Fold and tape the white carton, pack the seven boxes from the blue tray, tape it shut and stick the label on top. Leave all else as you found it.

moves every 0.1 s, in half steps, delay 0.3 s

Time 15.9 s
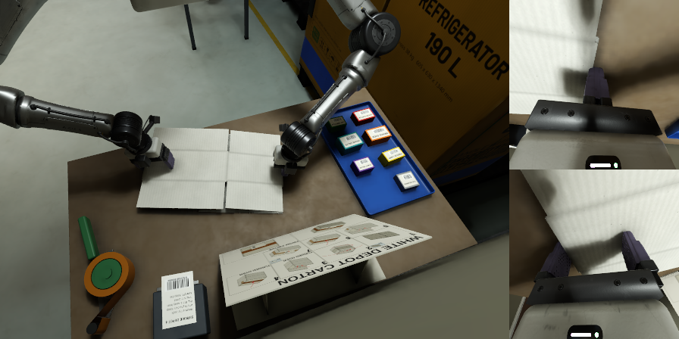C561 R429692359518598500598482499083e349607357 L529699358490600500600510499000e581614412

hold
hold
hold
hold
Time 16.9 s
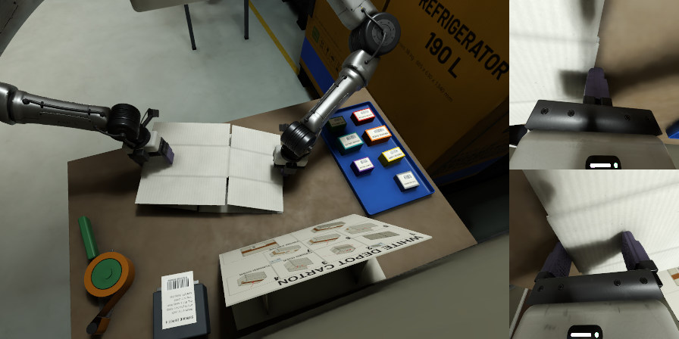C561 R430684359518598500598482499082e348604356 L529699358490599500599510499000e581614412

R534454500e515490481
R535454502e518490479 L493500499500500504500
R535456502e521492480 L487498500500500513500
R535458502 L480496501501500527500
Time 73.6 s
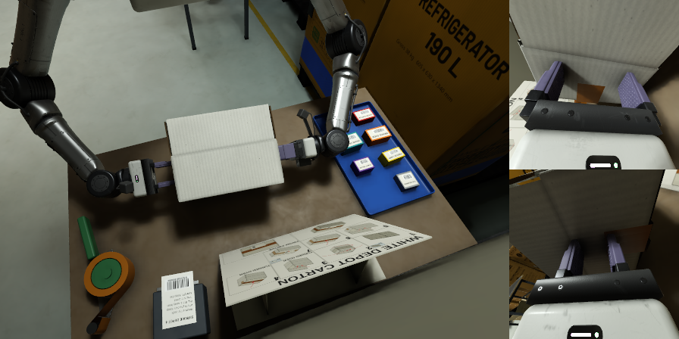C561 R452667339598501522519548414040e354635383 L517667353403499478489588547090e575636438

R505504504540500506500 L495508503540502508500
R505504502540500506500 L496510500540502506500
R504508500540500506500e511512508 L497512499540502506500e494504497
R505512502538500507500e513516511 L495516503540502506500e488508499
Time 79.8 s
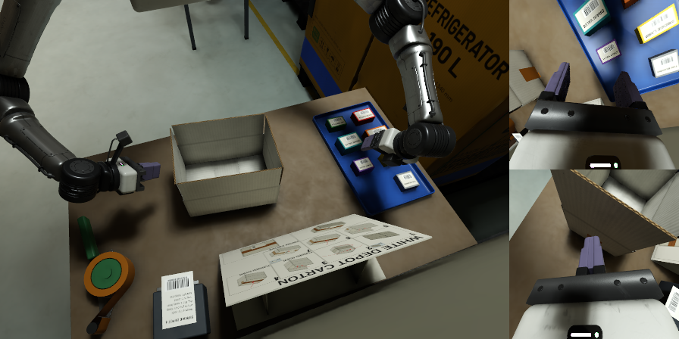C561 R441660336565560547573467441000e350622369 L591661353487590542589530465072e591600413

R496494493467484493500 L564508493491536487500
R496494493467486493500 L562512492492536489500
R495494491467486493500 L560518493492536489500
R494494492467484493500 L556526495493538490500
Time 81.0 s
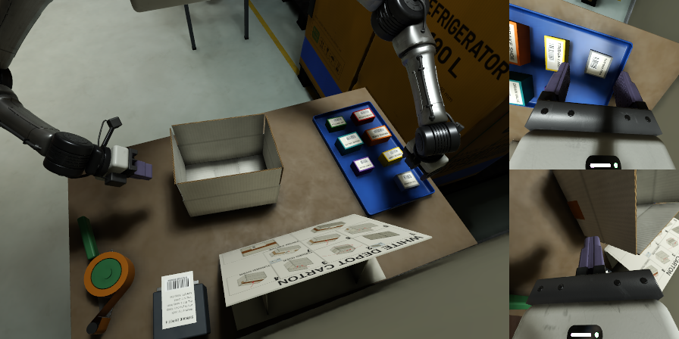C561 R438656332565574517574433507000e342617372 L626676350531594515538502408072e592601416

R502500499500500500500
R500500500 L502504499
L505522493
L508542485500502500500
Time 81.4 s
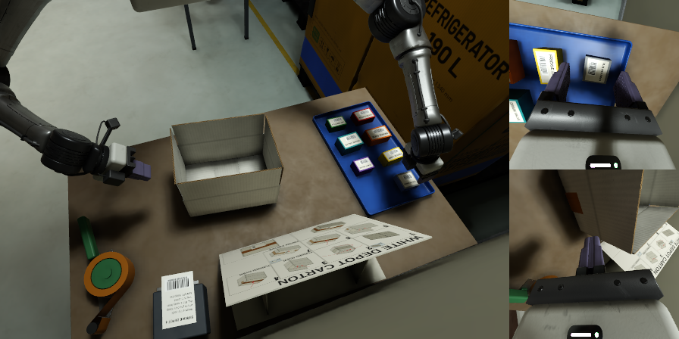C561 R438655331566574513573433515000e341616373 L627680351533594510529500404072e592602417

L505554488
L502554495
L503548501
L502536499
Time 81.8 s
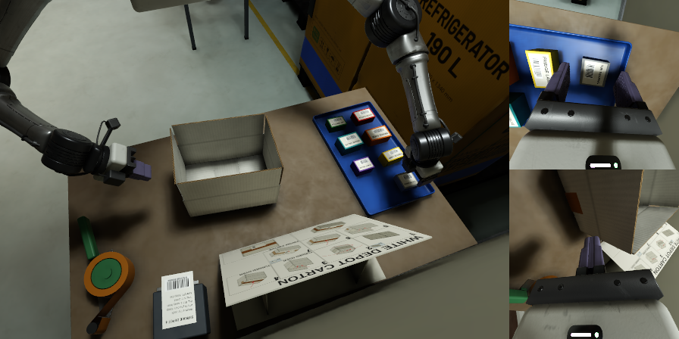C561 R438655331566574513573433515000e341616373 L628683350533594510529500404072e589605414

L500520500
hold
R501500502
L502500499500500500468
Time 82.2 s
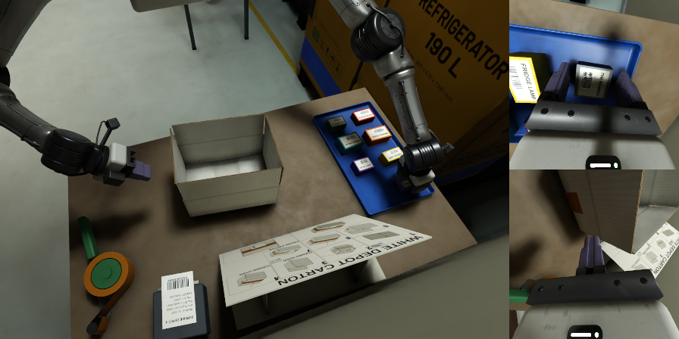C561 R438655331566574513573433515000e341616373 L629694348533594510528500404072e580611407

L500500500
hold
hold
hold
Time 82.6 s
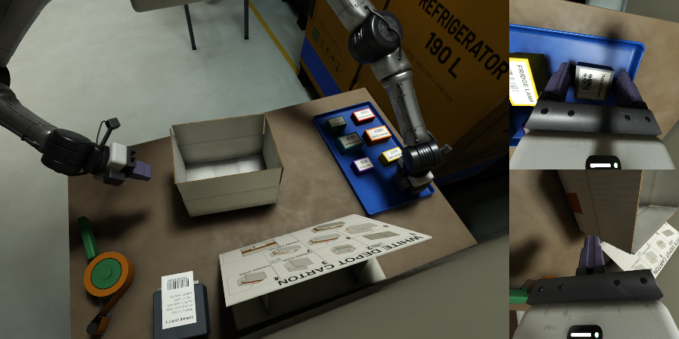C561 R438655331566574513573433515000e341616373 L629695348533594510528500404072e579611406

hold
hold
hold
L496460497
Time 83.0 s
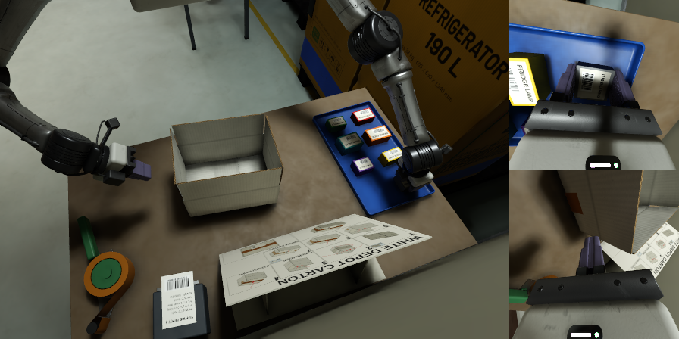C561 R438655331566574513573433515000e341616373 L629695348533594510528500404054e579611406

L492420498e568450550
L481394499e572438554
L461396496e556444545
L434406492e540454533
L417422490501502502500e525466521
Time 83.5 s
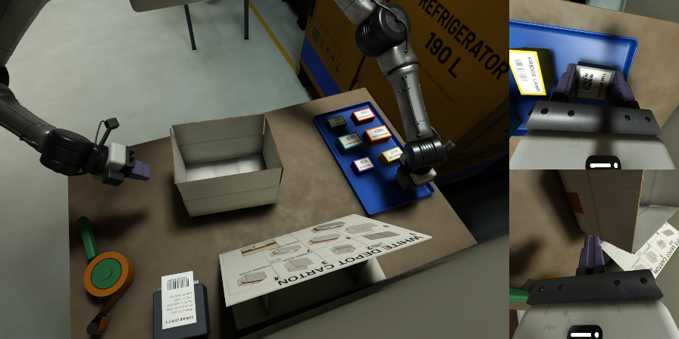C561 R437655331566574513573433515000e341616373 L627688348533594509528500404053e586607411

L406434489e514476509
L398446487500502500500e504484495
L393452487e498488488
L391452488501502502500
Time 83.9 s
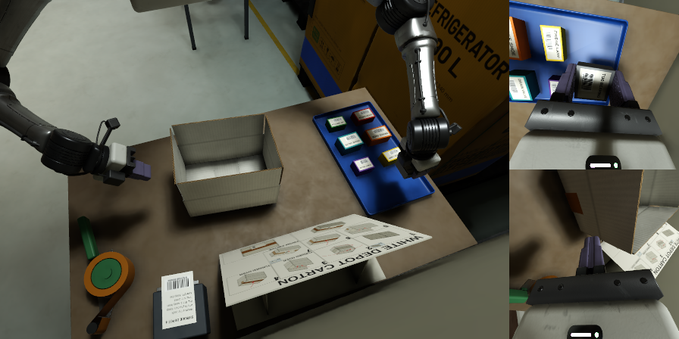C561 R437655331566574513573433515000e341616373 L616668347533594509527500404053e595597419

L393452487501502502500
L393452487
L392452485500502500500
L390454486
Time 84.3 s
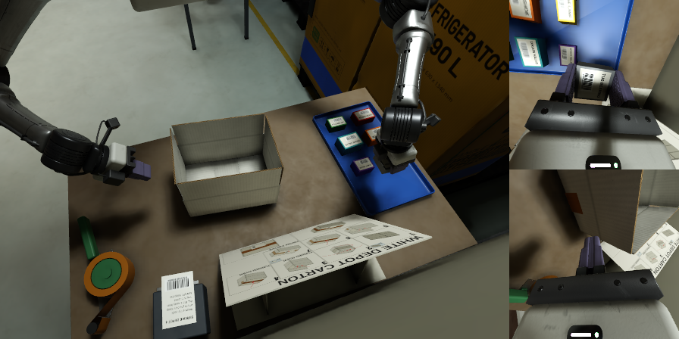C561 R437655331566574513573433515000e341616373 L594658344533594509526500403053e596594418

L390458489500502500500
L389462492501502502500
L389468496501502502500e465492448
L388474499500502500500e463470440
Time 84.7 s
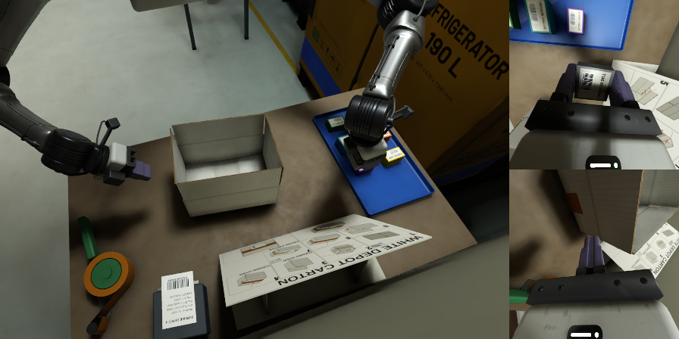C561 R438655331566574513573433515000e341616373 L575649342534594508525499403053e592594411

L386480502e461454435
L385484505500502500500e453454434
L384492508501502502500e444460435
L385498510501502502500e438476440
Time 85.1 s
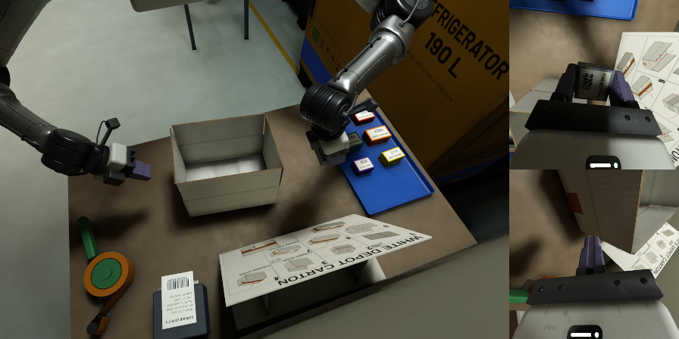C561 R438655331566574513573433515000e341616373 L549641340533594508523500403053e585591400

L387502513501502502500e433478443
L386504516500504500500e425488445
L385504514e422502451
L383506515e414504453
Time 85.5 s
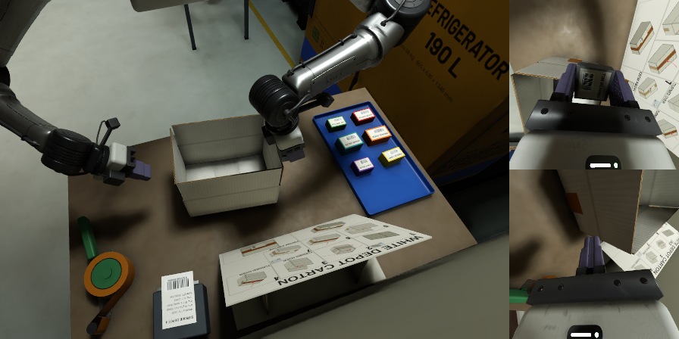C561 R438655331566574513573433515000e341616373 L524639342534594507522500402053e574584386

L383506515501502502500e410490455
L387506513e406492460
L419504510e432500475
L464502506
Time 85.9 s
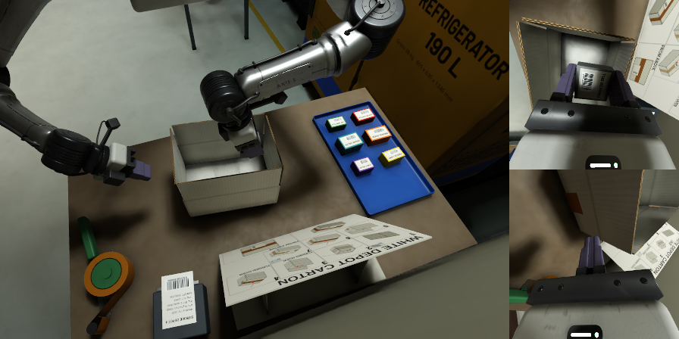C561 R438655331566574513573433515000e341616373 L500640345534594507520500402053e558583376

hold
hold
hold
hold
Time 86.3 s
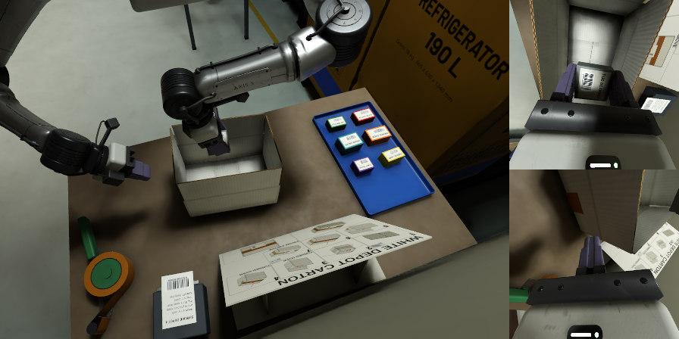C561 R437655331566574513573433515000e341616373 L483642347534594507519500402053e544582370

L505538502500498500500
L510576502
L506596503
L501594502
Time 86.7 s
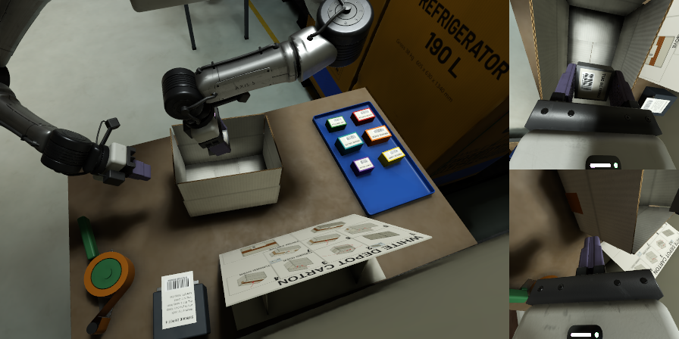C561 R437655331566574513573433515000e341616373 L484641347533594507519500402053e544582370

L500594500
L500594500
L500596500e474548511
L500596500e473546512
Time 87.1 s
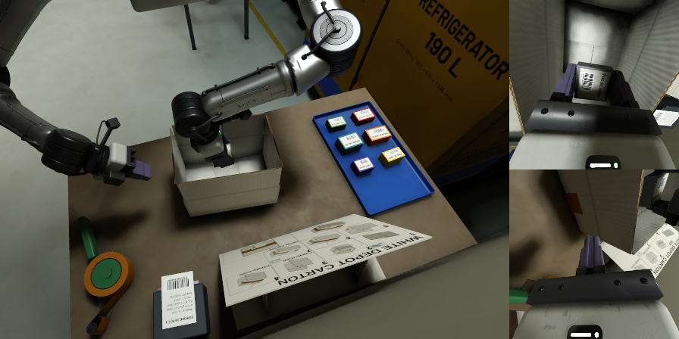C561 R438655331566574513573433515000e341616373 L485657347534594507520500402053e542592372

L500594500e472548515
L498590501
L498572501
L500548500500500500513
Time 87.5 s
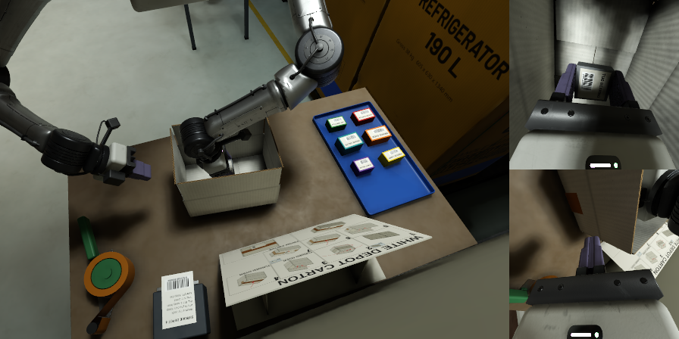C561 R438655331566574513573433515000e341616373 L485680347534594507520500402053e537603375

L501522497
hold
hold
hold
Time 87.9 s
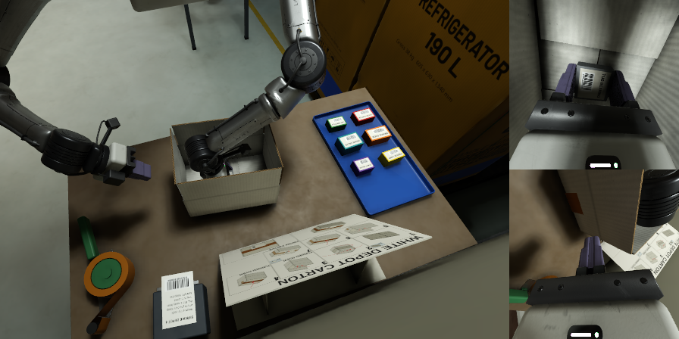C561 R437655331566574513573433515000e341616373 L485695347534594507520500402053e532611378

hold
hold
hold
hold
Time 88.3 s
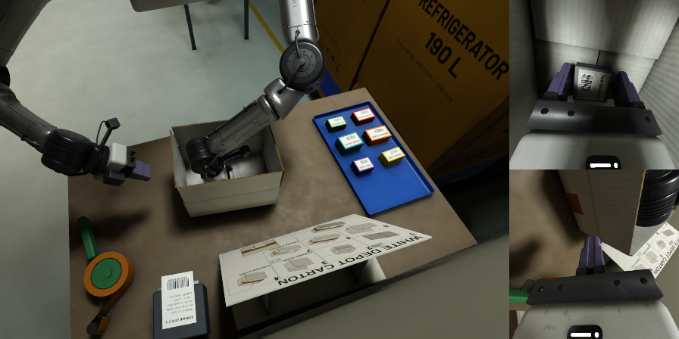C561 R438655331566574513573433515000e341616373 L485696347534594507520500402066e531612378

L500456500
L500410500
L501388497e540436476
L500390500e533434478
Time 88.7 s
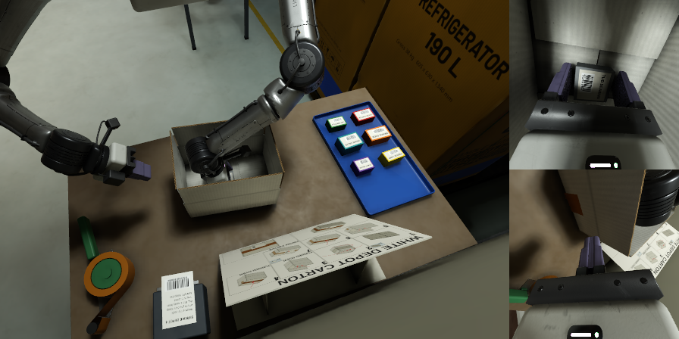C561 R438655331566574513573433515000e341616373 L485696347534594507520500402066e531612378

L498390501
L498390501
L500388500
L503390501
